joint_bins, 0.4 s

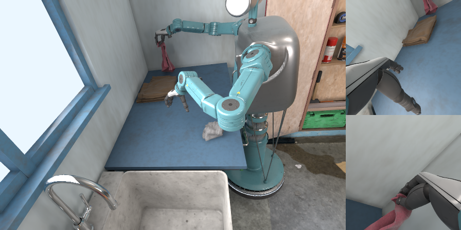R joints 76 53 -54 86 29 -63 51, 680 -414 1132, 44 -15 -89, 84 -29 46, 0, tips 16 38 124, 21 53 126, 5 54 126. L joints 70 72 -64 131 64 -64 34, 431 242 1012, 0 0 -100, -89 45 0, 96, tips 15 12 123, 22 -106 124, 4 -106 125. Torso joints 328. Base. Camera 184 1077 1634, 26 -75 -61, -97 -19 -17

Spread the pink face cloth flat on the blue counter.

142 135 132 137 133 140 117 0 128 128 128 128 128 128 128 128 128 129 128 128 129 129 127 128 255 128 128 128 128 128 128 128 128 128 127 128 128 128
